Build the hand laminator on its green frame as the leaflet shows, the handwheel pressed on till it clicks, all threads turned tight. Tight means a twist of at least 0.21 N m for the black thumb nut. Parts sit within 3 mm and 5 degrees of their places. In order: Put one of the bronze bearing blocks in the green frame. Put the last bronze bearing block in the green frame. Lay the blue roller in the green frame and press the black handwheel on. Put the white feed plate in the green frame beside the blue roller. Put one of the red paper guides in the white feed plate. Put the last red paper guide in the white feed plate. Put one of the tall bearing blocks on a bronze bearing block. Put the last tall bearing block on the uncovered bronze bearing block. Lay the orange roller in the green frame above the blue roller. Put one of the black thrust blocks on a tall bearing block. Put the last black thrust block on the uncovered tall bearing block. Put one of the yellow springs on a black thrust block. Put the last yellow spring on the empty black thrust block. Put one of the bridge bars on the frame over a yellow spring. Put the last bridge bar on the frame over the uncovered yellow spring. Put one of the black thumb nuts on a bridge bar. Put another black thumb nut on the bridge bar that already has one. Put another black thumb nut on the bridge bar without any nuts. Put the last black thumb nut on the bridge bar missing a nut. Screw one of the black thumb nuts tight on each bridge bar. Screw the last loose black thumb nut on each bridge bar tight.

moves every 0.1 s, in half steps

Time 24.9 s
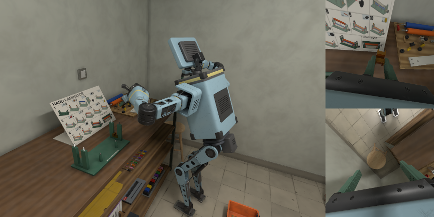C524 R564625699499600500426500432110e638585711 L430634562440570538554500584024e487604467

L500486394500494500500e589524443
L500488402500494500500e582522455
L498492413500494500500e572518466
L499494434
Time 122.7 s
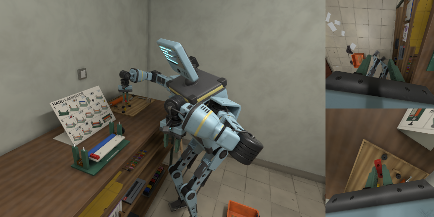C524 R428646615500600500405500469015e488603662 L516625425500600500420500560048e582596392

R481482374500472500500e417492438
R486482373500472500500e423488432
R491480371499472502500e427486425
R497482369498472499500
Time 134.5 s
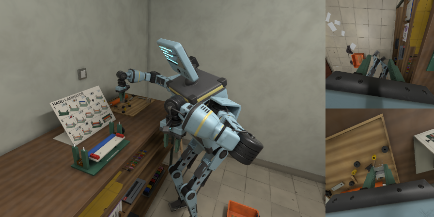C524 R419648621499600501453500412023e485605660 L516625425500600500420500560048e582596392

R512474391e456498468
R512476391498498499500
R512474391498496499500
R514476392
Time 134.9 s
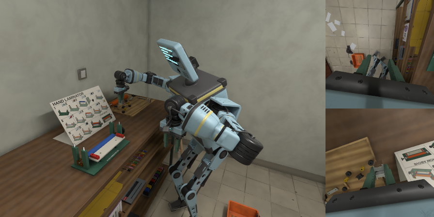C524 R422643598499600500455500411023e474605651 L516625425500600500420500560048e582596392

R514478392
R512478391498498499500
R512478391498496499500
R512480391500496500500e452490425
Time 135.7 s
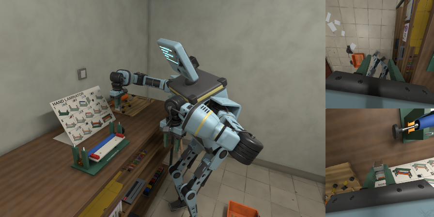C524 R427634551500600501459501409023e454599620 L516625424500600500420500560048e582596392

R513486389e478466409
R515488390498498499500
R514486392498496499500
R512492400
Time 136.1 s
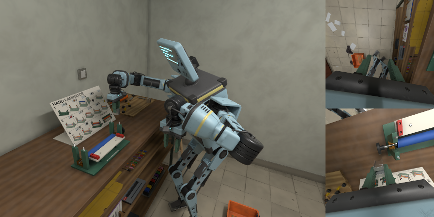C524 R429631527501600500461501408023e449594599 L516625424500600500420500560048e582596392

R511494411499498502500
R509502437
R504508462
R501508485
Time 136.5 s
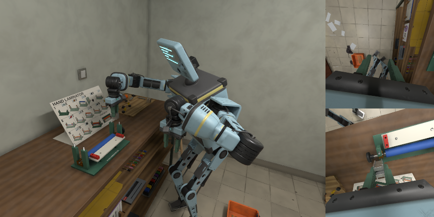C524 R431631512500600500462500408023e449594585 L516625424500600500420500560048e582596392

R500504496
hold
R500500500500498500500
hold
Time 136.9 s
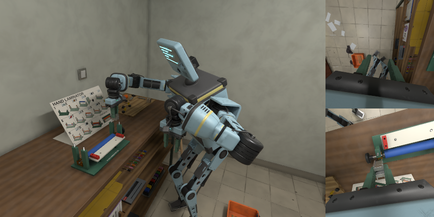C524 R431632512500600500462500407023e449594585 L516625424500600500420500560048e582596392

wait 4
R501498503
hold
hold
hold
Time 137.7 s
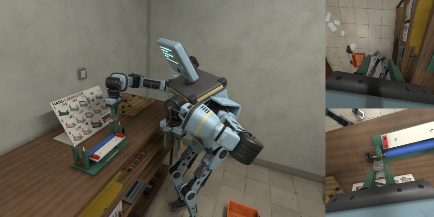C524 R431632512500600500462500407023e449594585 L516625424500600500420500560048e582596392

R499512497
R499524497500502500500
R499530497
R498526499
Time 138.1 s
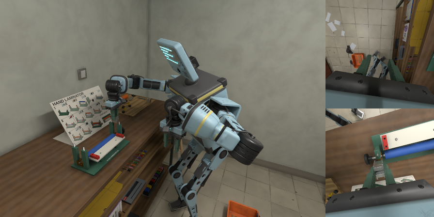C524 R431637512500600500462500408023e449596585 L516625424500600500420500560048e582596392

R500516500
hold
hold
R500502500501500503500
R500506500
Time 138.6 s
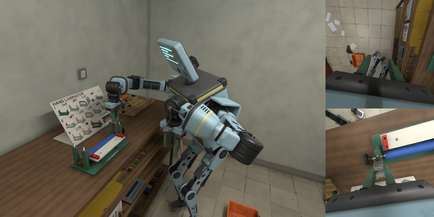C524 R431638512499600500462500408023e449597585 L516625424500600500420500560048e582596392

R500508500
R500510500
hold
hold
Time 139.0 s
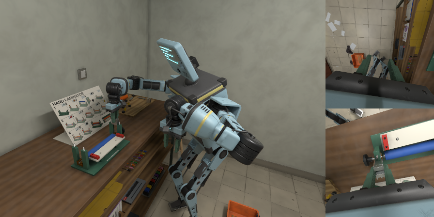C524 R431640512499600500462500408023e449598585 L516625424500600500420500560048e582596392

hold
R500512500
R500526500
R502538501
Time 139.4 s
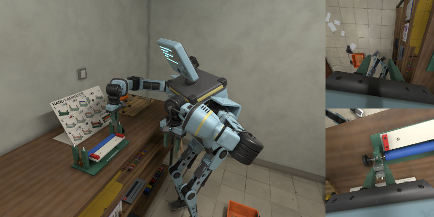C524 R431643512499600501462500408023e449599585 L516625424500600500420500560048e582596392

R500544500
R499548502
R500546500
R500538500
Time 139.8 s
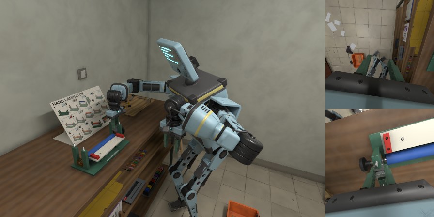C524 R431653512499600500462500408023e449604586 L516625424500600500420500560048e582596392

R500530500
R500520500
R502514501
hold
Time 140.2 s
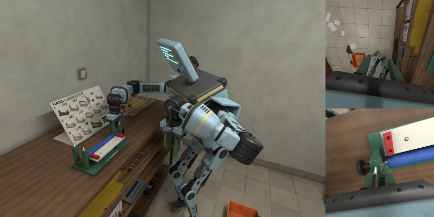C524 R431658512499600500462500408023e449607586 L516625424500600500420500560048e582596392

R500502500
hold
hold
R500502500500500500510
R500502500500500500508
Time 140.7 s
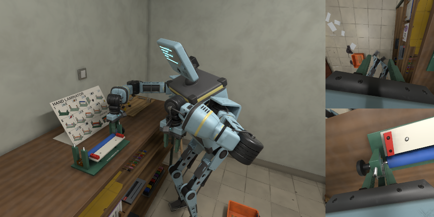C524 R431658512499600501462500408032e449607586 L516625424500600500420500560048e582596392

hold
hold
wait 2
R500484500
R500464500
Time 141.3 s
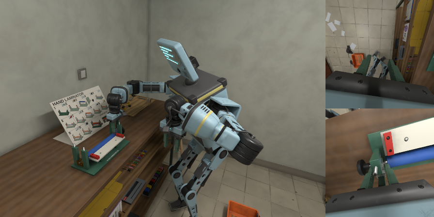C524 R431657512499600500462500408031e449607586 L516625424500600500420500560048e582596392

R500438500
R498420504500500500511
R490408519500508500500
R479412543500520500500e501452528
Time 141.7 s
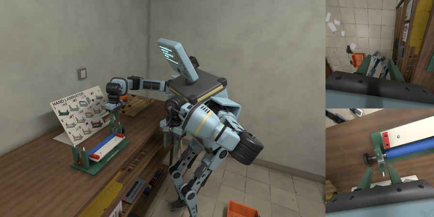C524 R429638514499600500458500409042e449599587 L516625424500600500420500560048e582596392

R462446577500534500500e502466560
R449482604501546498500e503492583
R446502619501552498500
R448508620500554500500
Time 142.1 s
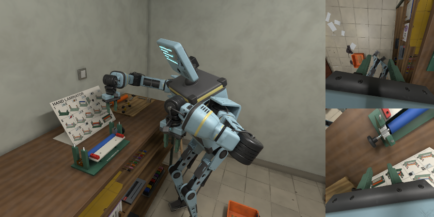C524 R419634537499600501430500429042e450595603 L516625425500600500420500560048e582596392

R452508620500554500500
R457510620500556500500
R462512623500558500500
R470514625502558501500
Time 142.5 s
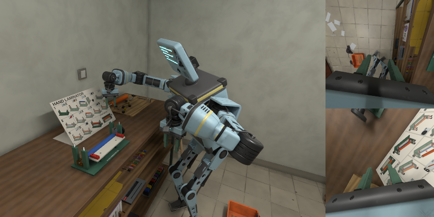C524 R411636563499600500406500465042e455598622 L516625424500600500420500560048e582596392

R478516627503560499500e537506580
R485514626500562500500e540506578
R494516626500562500500e550508581
R503518626500564500500
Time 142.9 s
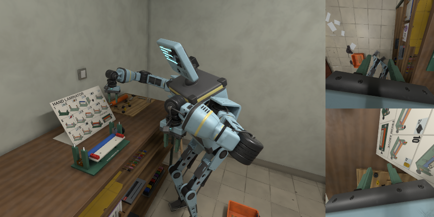C524 R409640591500600501401500510042e464600639 L516625424500600500420500560048e582596392

R514520627500564500500
R522520625500564500500
R532520623500564500500
R538522620500564500500
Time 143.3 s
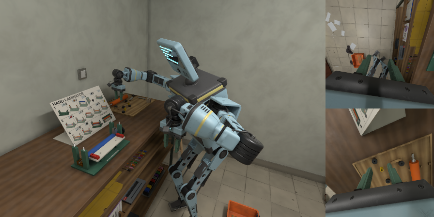C524 R415644617500600500417500556042e478602655 L516625424500600500420500560048e582596392

R549522617500564500500
R558522612500564500500
R566522607500562500500
R572522604500560500500e594504545
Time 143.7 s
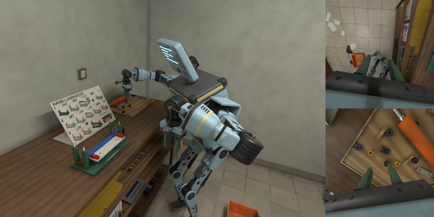C524 R428649641500600500452500588042e497603667 L516625424500600500420500560048e582596392

R578522600501558498500e602506538
R584522594500556500500e600508530
R588522590500554500500e603506523
R592522587500554500500e607506516
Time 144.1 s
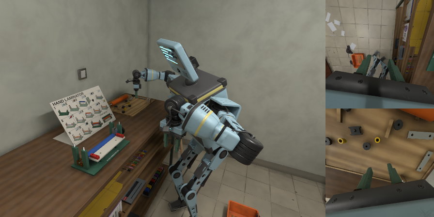C524 R447655661500600500492500600042e520604674 L516625425500600500420500560048e582596392

R596522583501552498500e606504509
R592520578500550500500e601502501
R582518568500544500500e586500496
R568516556501536498500e565502493
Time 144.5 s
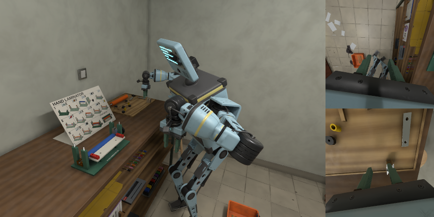C524 R466659677500600500528500596042e541605674 L516625425500600500420500560048e582596392

R549510540500524500500e544502494
R532506526500516500500e530502495
R516504513
hold
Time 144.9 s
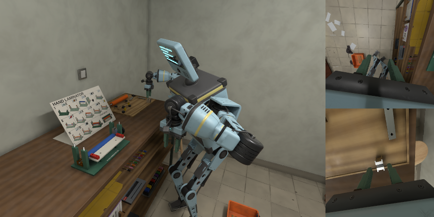C524 R472660681500600500537500593042e549606673 L516625424500600500420500560048e582596392

hold
hold
R503512499502502501493
R503528499
R503536499
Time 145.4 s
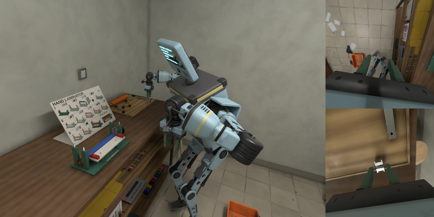C524 R472663681500600501538500592035e549606673 L516625424500600500420500560048e582596392

R503536499
R503532499
R500524500e500508500
R500512500e500508500
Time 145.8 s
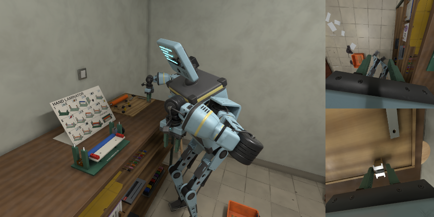C524 R473670681500600500538500592035e549607673 L516625424500600500420500560048e582596392

Re500502500
hold
hold
R500500500500500500465
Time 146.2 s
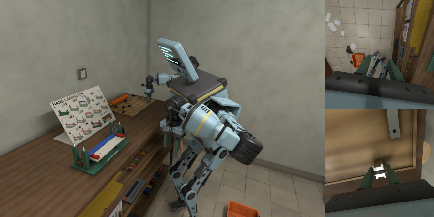C524 R473670681500600500538500593035e549607673 L516625424500600500420500560048e582596392

hold
hold
hold
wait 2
R500482500
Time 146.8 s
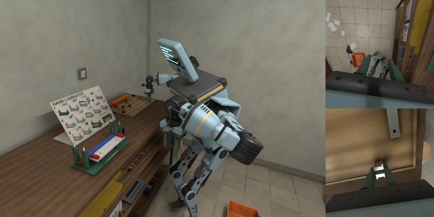C524 R473670681500600500538500593023e549607673 L516625424500600500420500560048e582596392

R496464498
R483446489e487494502
R462434478e460494506
R430438461501502498500e432492509
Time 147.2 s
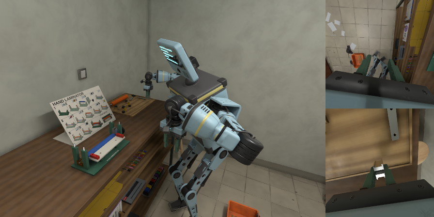C524 R469659679499600500538500593023e546605673 L516625425500600500420500560048e582596392

R406448446501504498500e405490509
R393456437500506500500e388492502
R391458433e386494494
R395462429500504500500e386494485
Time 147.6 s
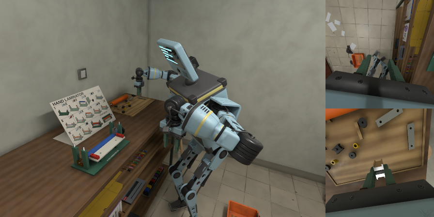C524 R447649667500600501541499591023e523604674 L516625425500600500420500560048e582596392

R399458426499504502500e388494477
R402462423500504500500e388498468
R405460418500506500500
R409462411500506500500
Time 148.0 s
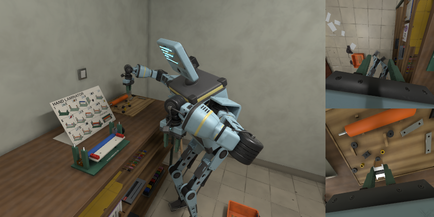C524 R426640650501600500544499590023e498603667 L516625425500600500420500560048e582596392

R415464408500504500500
R423464402499504502500
R428466396499506502500
R436470389502506501500
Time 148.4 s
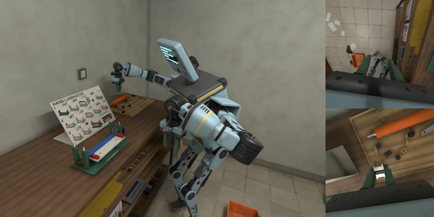C524 R408633630500600500548500588023e477601654 L516625425500600500420500560048e582596392

R444474384502504501500e426480422
R451480379499504502500
R461482377499506502500
R472488374500506500500
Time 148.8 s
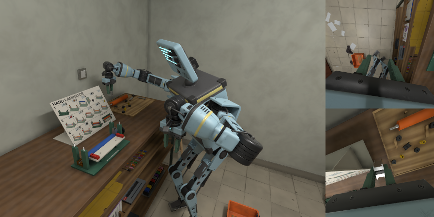C524 R397628604500600501551499586023e462597636 L516625424500600500420500560048e581597392

R480496372500506500500
R488500369
R496502367499504502500
R507504368500506500500
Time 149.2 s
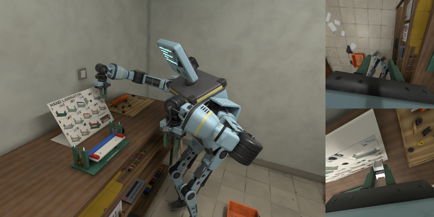C524 R394627576500600501554499584023e453596618 L516625424500600500420500560048e581597392

R516506371498506499500
R523506372498504499500
R526506374500504500500
R531506374500504500500
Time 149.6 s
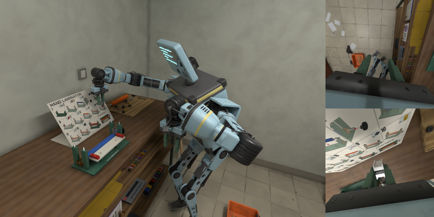C524 R398629548501600501557499582023e449596600 L516625425500600500420500560048e581597392

R533508377499504502500
R532506392499504502500
R526504412
R519504438498502499500
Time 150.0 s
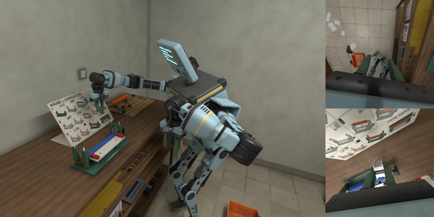C524 R404630524500600501560499580023e449595583 L516625424500600500420500560048e581597392

R513502459
R506500480
hold
R500500500
hold
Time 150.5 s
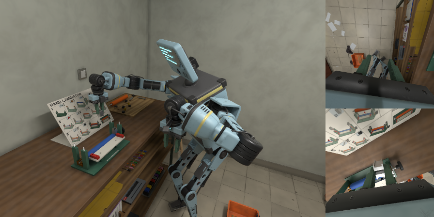C524 R405630519500600500560500580023e450595578 L516625425500600500420500560048e581597392

B501501501
B505504507
B514511518
B524520530
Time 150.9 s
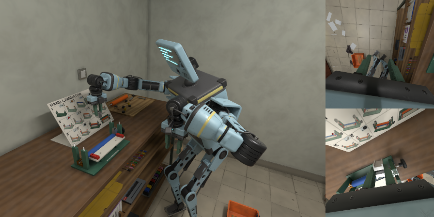C524 R404630510500600499557501582023e447595573 L518624419500600500418500557048e583597389

B532528540
B537532546
B538533548
B536531546
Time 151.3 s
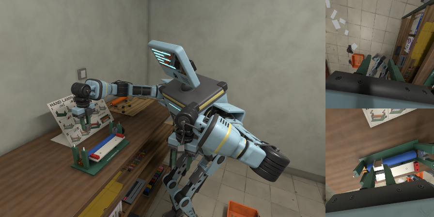C524 R401631467500600500545500589023e436595538 L526625393500600500411500545048e595597374

B532527541
B525521532
B515513520
B505505508
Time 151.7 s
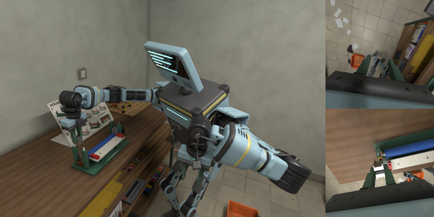C524 R402631441500600501538499593023e430595511 L533625378500600501407500537048e605597364

hold
hold
hold
hold
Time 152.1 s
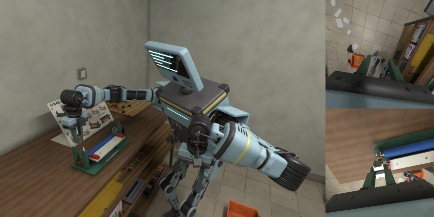C524 R402630443500600500538500593023e430595512 L533625380500600500407500538048e605597364

hold
hold
hold
hold
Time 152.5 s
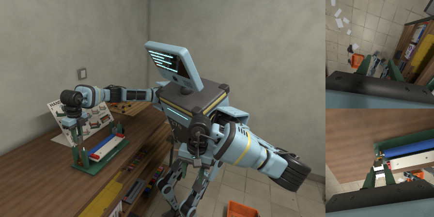C524 R402630443500600500538500593023e430595512 L533625379500600500407500538048e605597364

R501502498
R499516497
R499530497502500501500
R501536498
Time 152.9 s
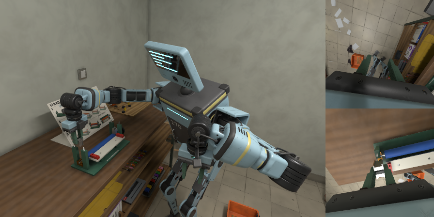C524 R402635442500600501538499593023e430597511 L533625379500600500407500538048e605597364

R501532498
R500518500
R500506500
R500500500
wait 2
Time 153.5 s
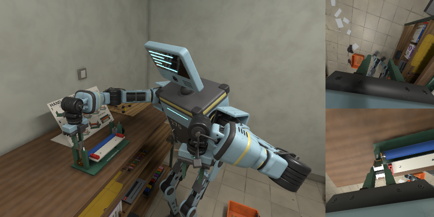C524 R402638442500600501538499593023e430599512 L533625379500600500407500538048e605597364

R500502500501502503500
R499504502500502504500
R499506502
R500506500
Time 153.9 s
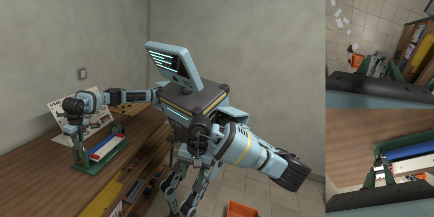C524 R402639442498600501539500592023e429600512 L533625379500600500407500538048e605597364

R500504500
R500502500
hold
hold
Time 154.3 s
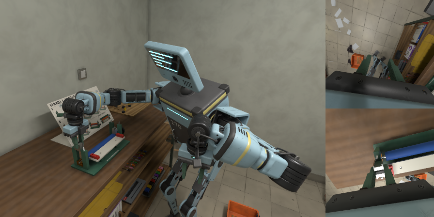C524 R402640442498600501539500592023e429600513 L533625379500600500407500538048e605597364

R500512500
R500524500
R500538500
R500544500
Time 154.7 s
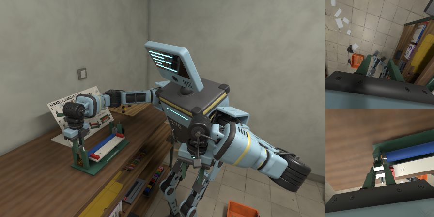C524 R402646442498600501539500592023e429603513 L533625379500600500407500538048e605597364

R500548500
R500546500
R500538500
R500528500
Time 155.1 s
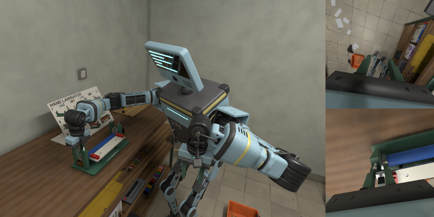C524 R402655442498600501539500592023e429608514 L533625379500600500407500538048e605597364

R500520500
R500514500
hold
hold
hold
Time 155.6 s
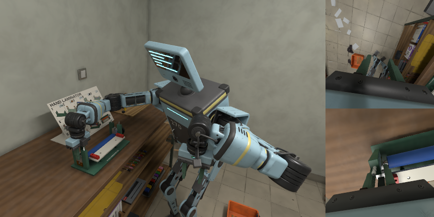C524 R402657442498600501539500592023e429609514 L533625379500600500407500538048e605597364

R500502500500500500510
R500502500500500500508
hold
hold
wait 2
